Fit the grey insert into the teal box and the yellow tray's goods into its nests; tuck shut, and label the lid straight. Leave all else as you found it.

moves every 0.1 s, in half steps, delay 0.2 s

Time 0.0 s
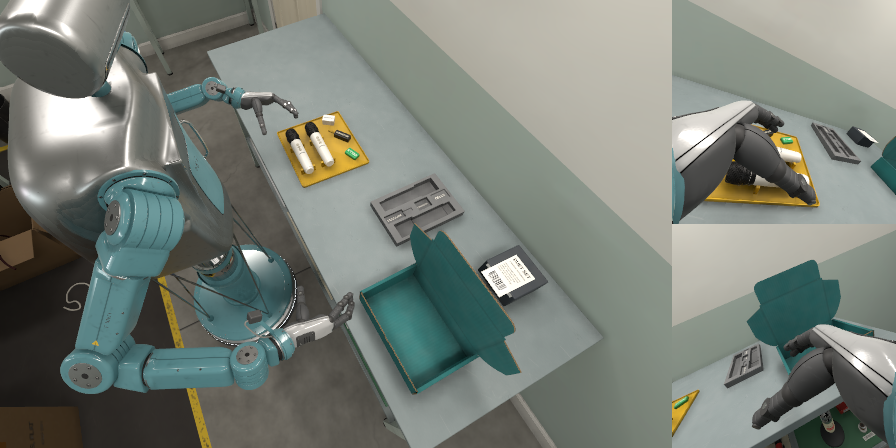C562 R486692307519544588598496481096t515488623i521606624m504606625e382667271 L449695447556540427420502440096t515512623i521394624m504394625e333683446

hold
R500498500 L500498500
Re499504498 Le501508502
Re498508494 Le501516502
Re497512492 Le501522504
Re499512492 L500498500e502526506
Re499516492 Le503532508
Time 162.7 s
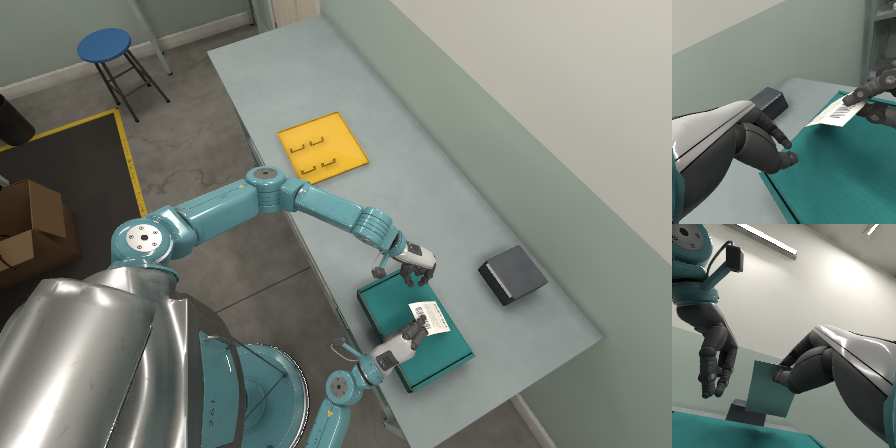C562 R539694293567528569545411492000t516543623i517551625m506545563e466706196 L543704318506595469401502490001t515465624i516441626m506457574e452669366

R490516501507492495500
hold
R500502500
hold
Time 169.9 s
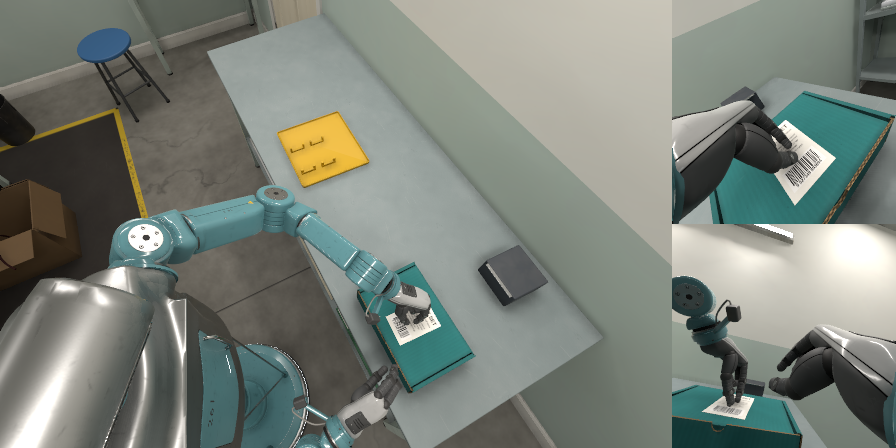C562 R520693267554543572561421501005t515532624i516562625m506543574e456703163 L539713297506595469401503490000t515464624i516441626m506457574e456676357

L482476491
L473484488
L469496485
L472508486e492504507
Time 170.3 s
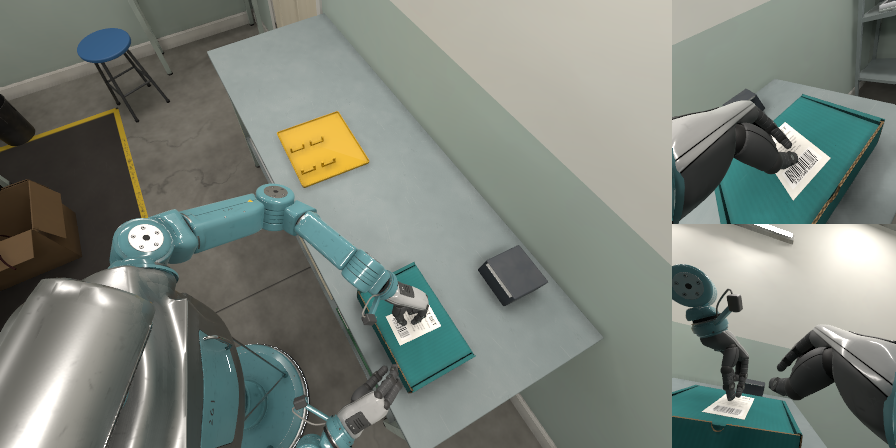C562 R520693267554543572561421501005t515532624i516562625m506543574e456703163 L536709295506595469401503490001t515465624i516441626m506457574e456676357

L482516489
L492522494
L497522497
L500520500
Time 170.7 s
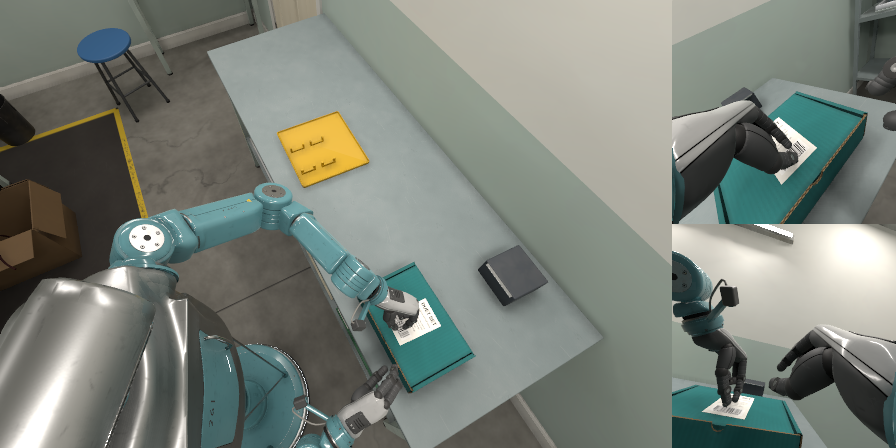C562 R520693267554543572561421501005t515532624i516562625m506543574e456703163 L531711293506595469401503490001t515465624i516441626m506457574e454677359

L500514500
hold
L501504502
L501496502
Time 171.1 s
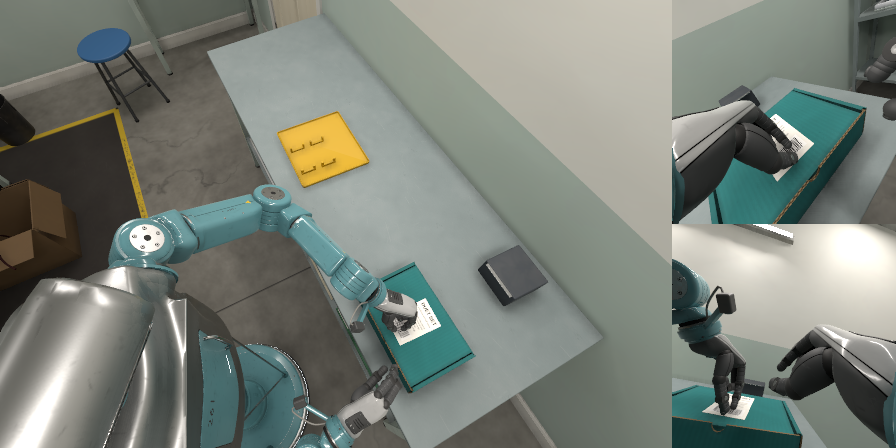C562 R520693267554543572561421501005t515532624i516562625m506543574e456703163 L531713292506595468401503490001t515465624i516441626m506457574e453678358

L494482506
L486466513
L472456529
L459454546
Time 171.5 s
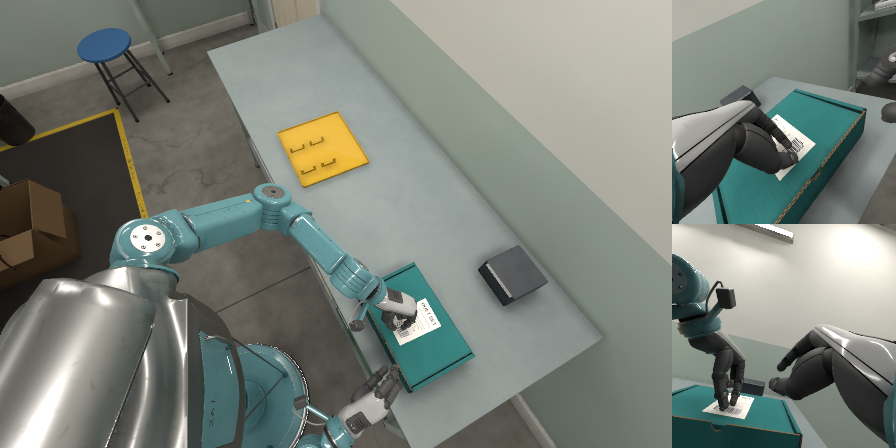C562 R520693267554543572561421501005t515532624i516562625m506543574e456703163 L530710293505595469401502490001t515465624i516441626m506457574e453678359

L446450559
L437450568e440460565
L435452569e433454563
L442456565
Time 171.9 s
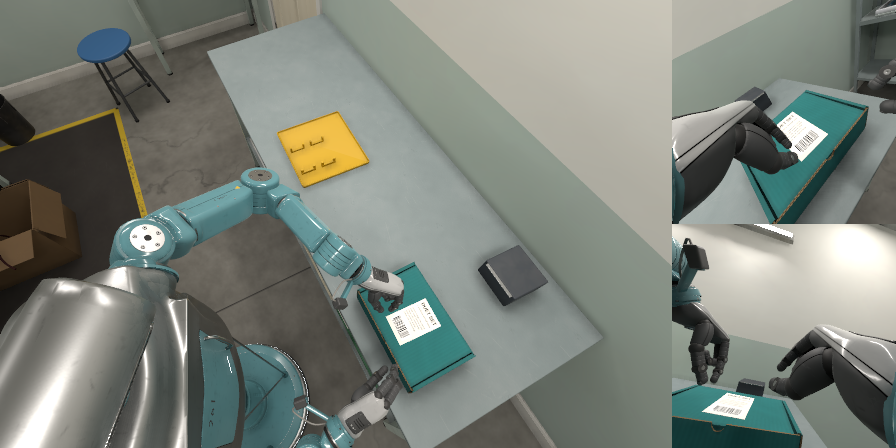C562 R520693267554543573561421501005t515532624i516562625m506543574e456703163 L521700303506595469401503490001t515465624i516441626m506457574e447673368

L452466550
L466476537
R500500500 L480486522
hold
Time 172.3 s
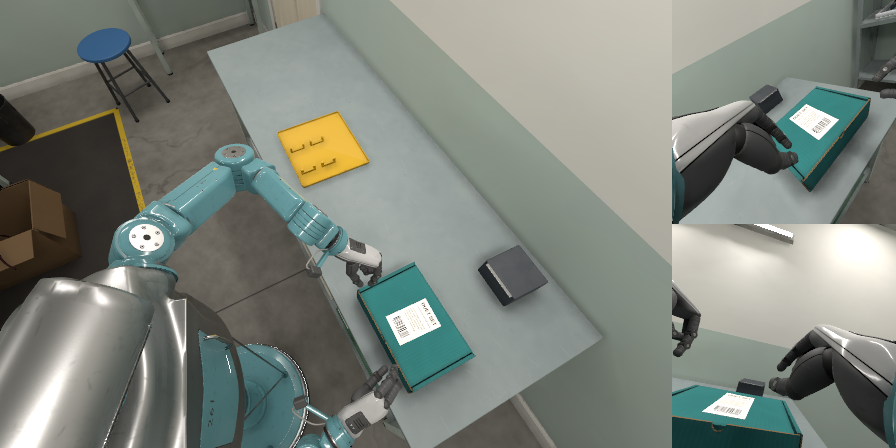C562 R520693267554543573561421501005t515532624i516562625m506543574e456703163 L509692316506595469401503490001t515465624i516441626m506457574e433664380

hold
hold
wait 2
L503500501
hold
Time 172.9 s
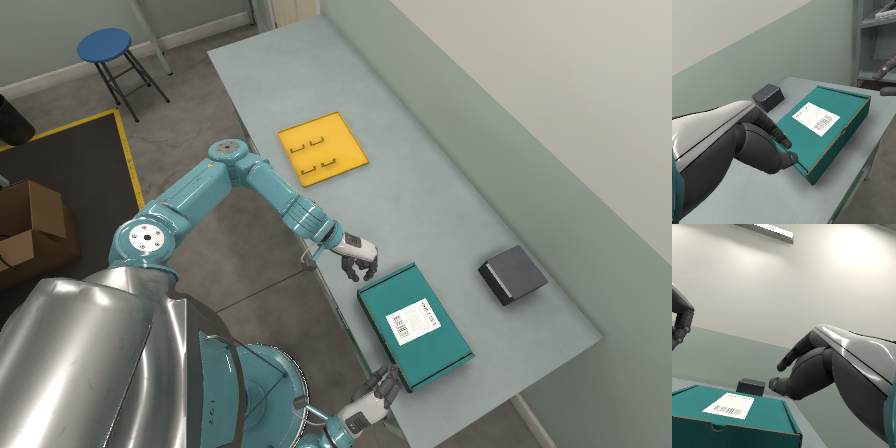C562 R520693267554543572561421501005t515532624i516562625m506543574e456703163 L508691318506595469401502490001t515465624i516441626m506457574e430662382

hold
hold
L511502494
L526508489
L548514481
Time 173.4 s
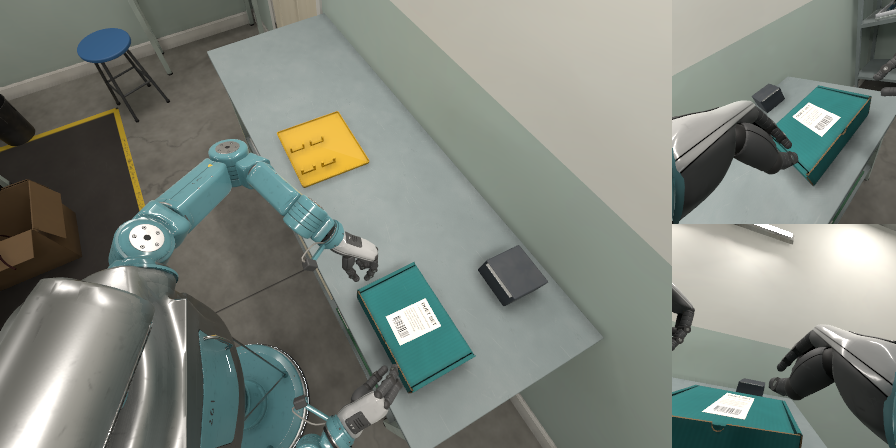C562 R520693267554543572561421501005t515532624i516562625m506543574e456703163 L508691318505595469401502490001t515465624i516441626m506457574e430662382

L565520473
L581524466
L593526462
L598528460
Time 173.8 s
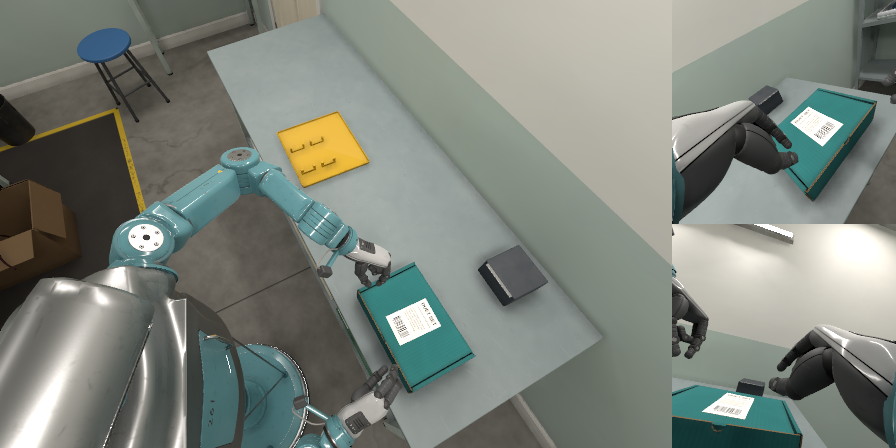C562 R520693267554543572561421501005t515532624i516562625m506543574e456703163 L517694314505595468401502490001t515465624i516441626m506457574e438666376

L596528460e571508437
L588530466501498497500
L576532476
L557536487
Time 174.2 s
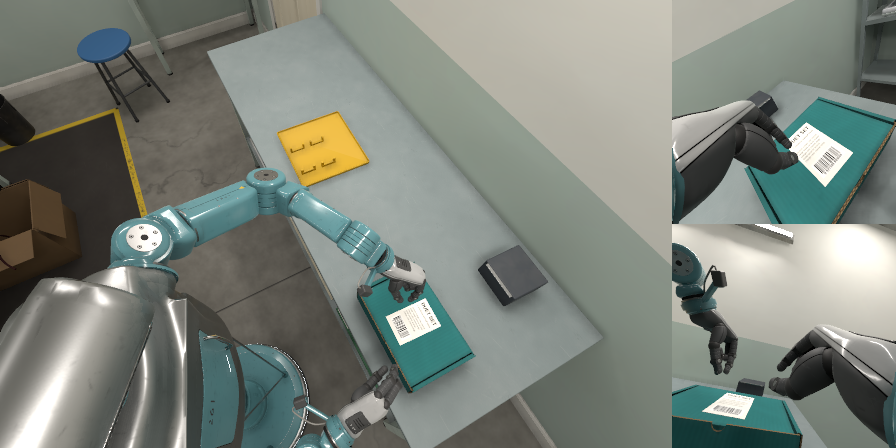C562 R520693267554543572561421501005t515532624i516562625m506543574e456703163 L536699306505595468400502490001t515465624i516441626m506457574e454670364

L539538495
L523536500
L513530502
L505524502
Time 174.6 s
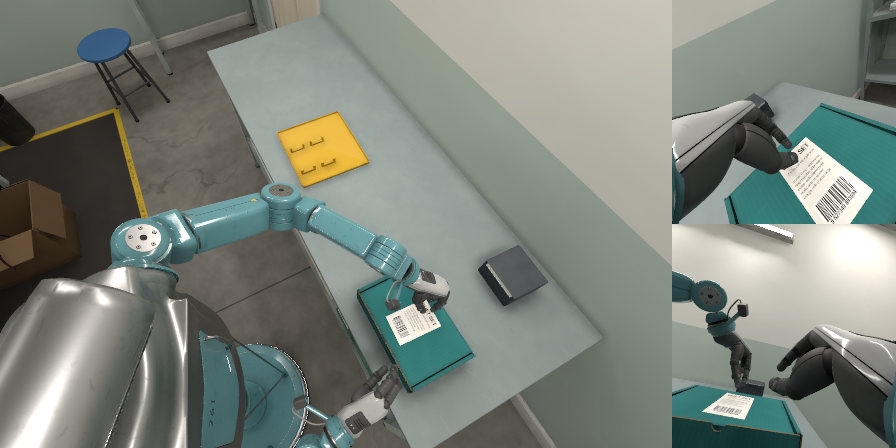C562 R520693267554543572561421501005t515532624i516562625m506543574e456703163 L549707302505595469401502490001t515465624i516441626m506457574e461671354

L501520502
L500514500
L500508500
L500504500
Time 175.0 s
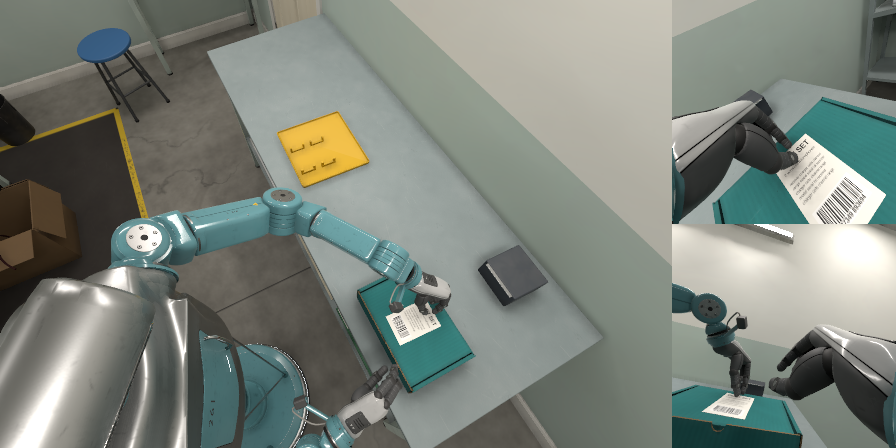C562 R520693267554543572561421501005t515532624i516562625m506543574e456703163 L551712302506595469401503489001t515465624i516441626m506457574e461673353

L500498500
L500490500
L500482500
L500482500
